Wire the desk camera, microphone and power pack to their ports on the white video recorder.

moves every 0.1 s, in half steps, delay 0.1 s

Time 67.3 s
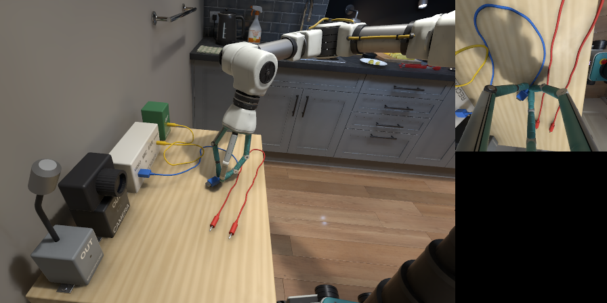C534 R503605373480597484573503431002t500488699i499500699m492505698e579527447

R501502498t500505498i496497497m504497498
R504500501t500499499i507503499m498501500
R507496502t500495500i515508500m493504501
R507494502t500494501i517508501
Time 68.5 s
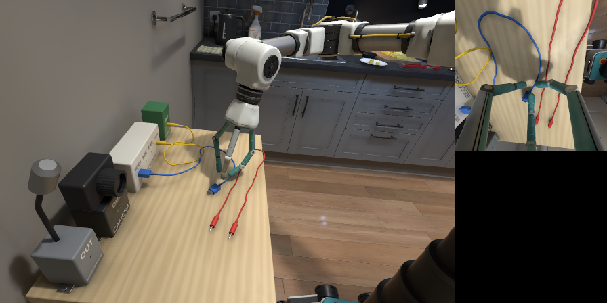C534 R504601374480597483573503431023t500482699i516509699m485509699e581526449

hold
hold
hold
hold
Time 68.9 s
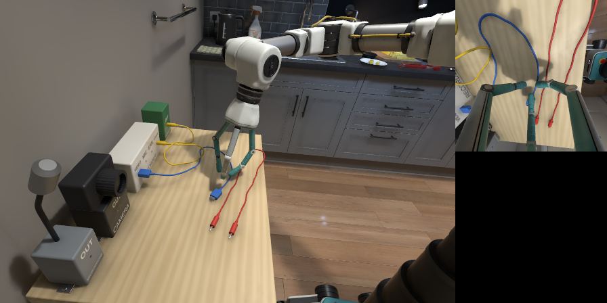C534 R504601374480597483573503431023t500482699i516509699m485509699e581526449

R502496491503494497500
R500496484509486494500
R500496473514478490500e456490472
R500496465518472488500
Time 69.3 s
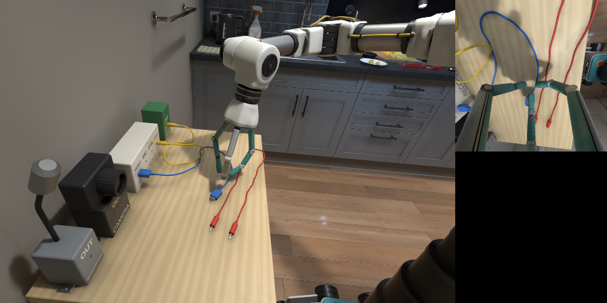C534 R504601372483597485576503435023t500482699i516509699m485509699e579526448

R499496463519468485500
R500496465519468483500
R499496469515472486500
R500496475512478489500
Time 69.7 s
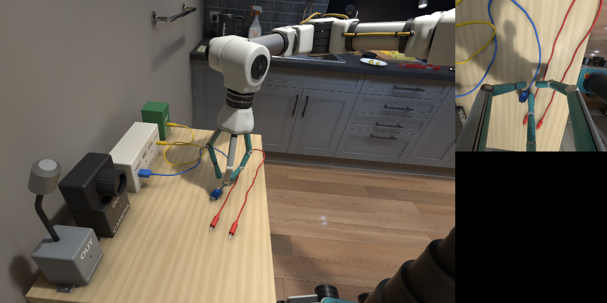C534 R504601367493600493586502450023t500482699i516509699m485509699e569524440

R502498483508486492500
R502498489505492495500
hold
hold
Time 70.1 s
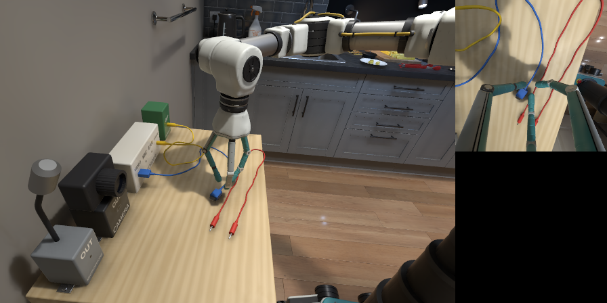C534 R505601365498600497590500457023t500482699i516509699m485509699e563523435

hold
R498502490
R494508485
R491514481
R492518483
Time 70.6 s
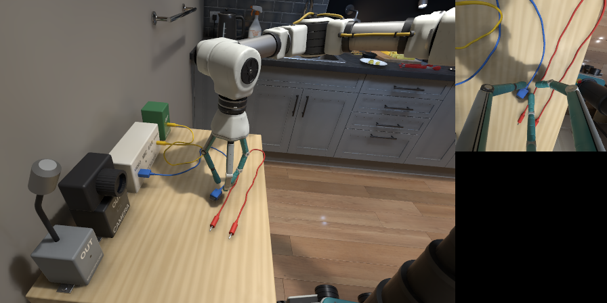C534 R504602364499600497590500457023t500482699i516509699m485509699e562524434

R495520489
R498518492t500502500i497499500m501499500
R501514496t500505500i496498500m503498500
R499510496i496498500
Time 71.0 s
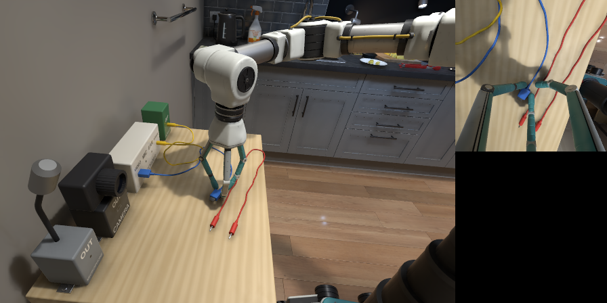C534 R503605362499600497590500457020t500483699i514508700m486509699e561525432

R500506498t500501500i496497500m503498500
R500506498t500499500i496498500m499500500
R500506498i496498500
R498506499i496498500
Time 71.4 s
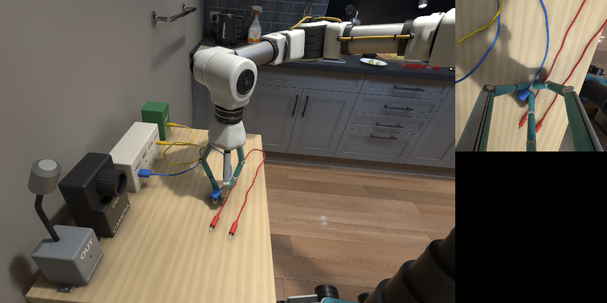C534 R503606362499600497590500457015t500485699i510506699m487509699e561526432

hold
R497506497i497498500
Ri497498500
Ri497498501
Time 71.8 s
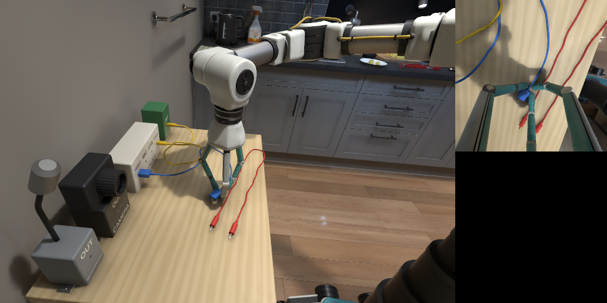C534 R502606362498600497590500457013t500486699i506504699m486509699e560526432

R500504498
R500502498i497498501
Ri497498500
R500500498i496498500
R501496498i496497500
R501490498
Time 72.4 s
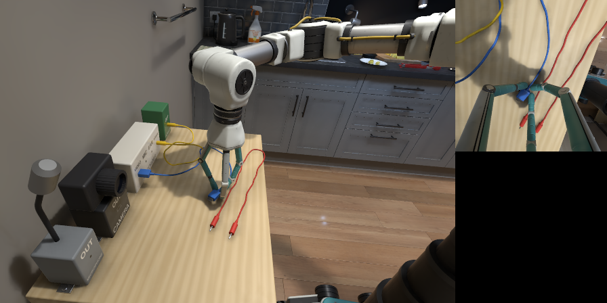C534 R502606362499600497590500457011t500485699i503502699m486509699e560526431

R502484500t500503499i497498498m503498499
R502478500t500512496i488493494m514492495
R502478500t500516495i484490491m518489493
R501482498t500508498i492494496m508495497
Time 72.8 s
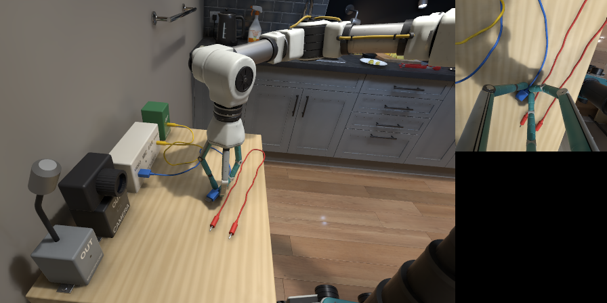C534 R502605362499600497590500457005t500487699i499501698m490506698e560525432

R501488498t500508498i491494496
R501492498m507496498
hold
Ri490493495m508495497
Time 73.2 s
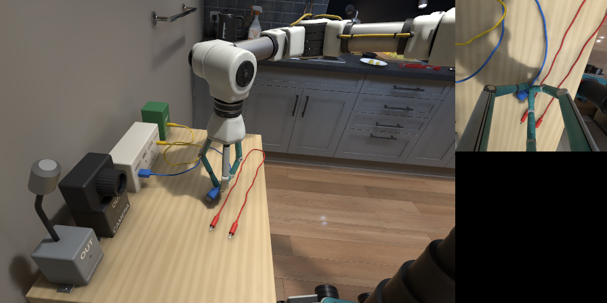C534 R502603362498600497590500457003t500488699i499501698m491505698e560524432

Rt500508497
hold
R501492498
R501480498
R496462493500506502500
R488444484501514504500
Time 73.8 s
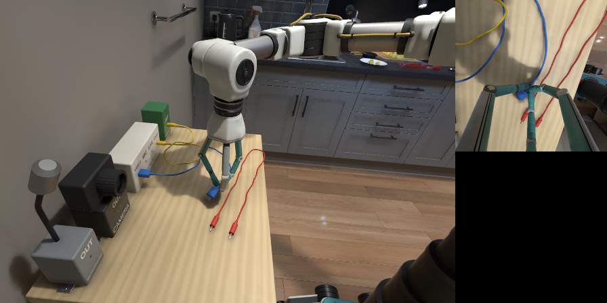C534 R502601362499600497590500457003t500488699i499501698m491505698e560524432

R475440471501526506500
R463448459502538510500
R453460452503546512500
R448474447501550514500
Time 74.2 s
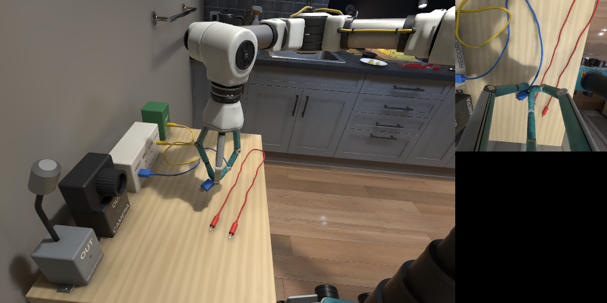C534 R498593359495600498584503446003t500488699i499501698m491505698e557520429

R446482445499552515500
R446490447499554515500
R448494447497552515500e467494450
R448498447497552515500
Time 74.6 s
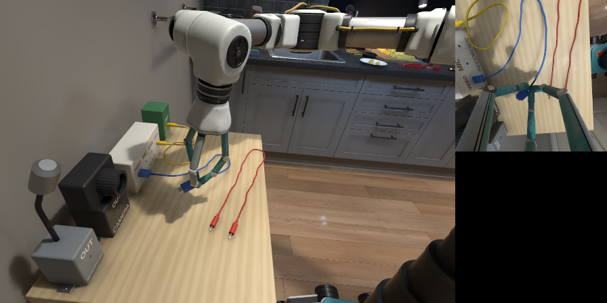C534 R488589350487599501564509424003t500488699i499501698m491505698e551519421

R448502447496552515500
R448506447494552516500
R446512447494550518500
R445518450492550518500
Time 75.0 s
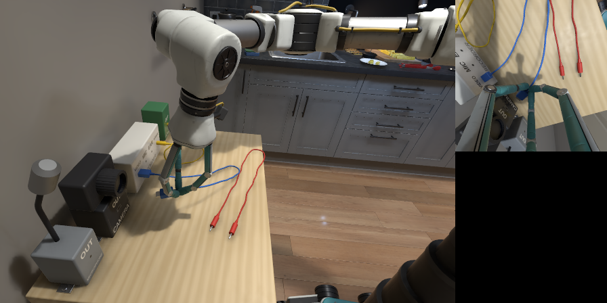C534 R478590342480598504537511408003t500488699i499501698m491505698e545518411

R446522455494542516500
R449524469495530512500
R456522482498518507500
R468518493
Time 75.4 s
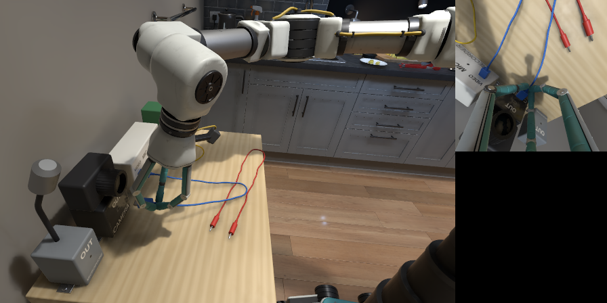C534 R468593335473596506512510401003t500488699i499501698m491505698e541521402

R481512496
R489506498
hold
hold
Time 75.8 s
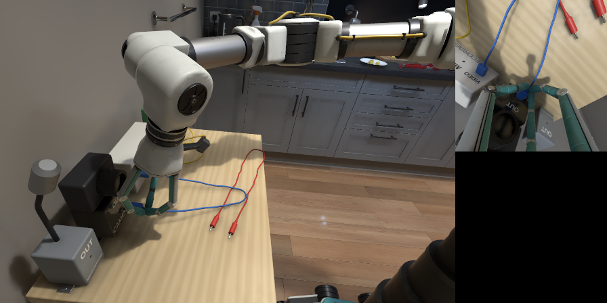C534 R464596334472596507508509401003t500488699i499501698m491505698e540522398

R500498498
hold
R501498498
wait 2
R500498498498500500500
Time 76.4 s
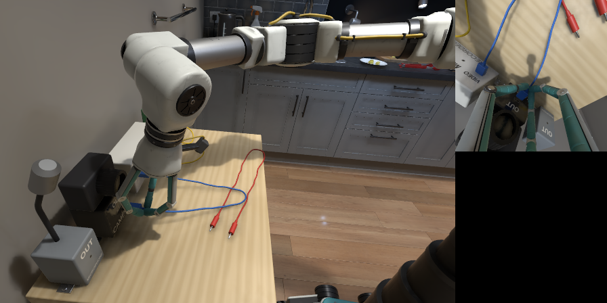C534 R463596334472596507508509401003t500488699i499501698m491505698e540522398

R496498499
R492496500498500499500
R492496500498500499500
R493498498
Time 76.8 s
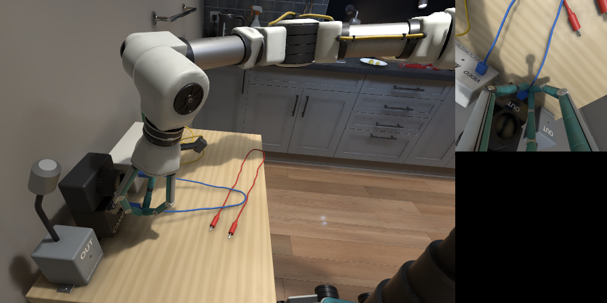C534 R462596334472596506508508401003t500488699i499501698m491505698e540522398

R495500497
R497502497
R497502497
R495500497
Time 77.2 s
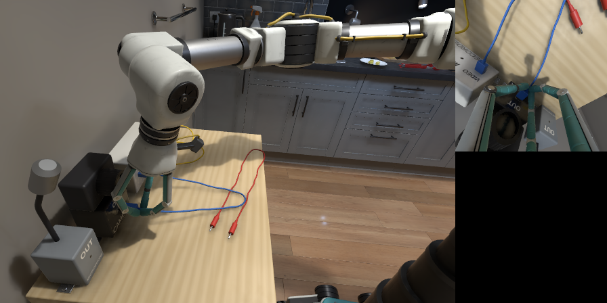C534 R461597334473596505508507401003t500488699i499501698m491505698e540522398

R493498498
hold
R496496499t500509497i489492495m509494496
Rt500511496i486490493m512493495
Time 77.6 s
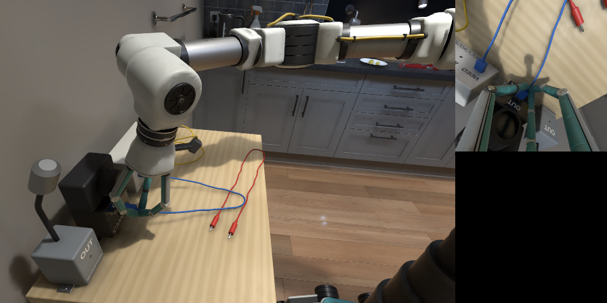C534 R460597334473596505508507401003t500488699i499501698m491505698e540523397

Rt500514495i484489492m514491494
Rt500516494i481488490m516490493
Rt500517493i479486488m518489491
Rt500519493i476485487m521488490
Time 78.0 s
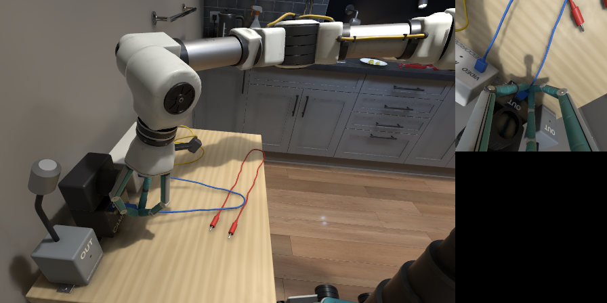C534 R460597334473596505508507401002t500489698i499501698m493505698e540523397

hold
R496496501
R492496502
R488494501
R486496501
R484496502
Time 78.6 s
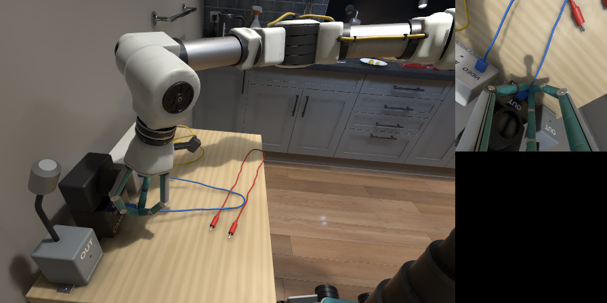C534 R460597334473596505508507401001t500489698i499501698m493505697e540522396

R484496502
R482496500t500518493i478486487m518488491
R480494501t500512496i484489492m512492495
R480494501t500507498i491493496m505496498
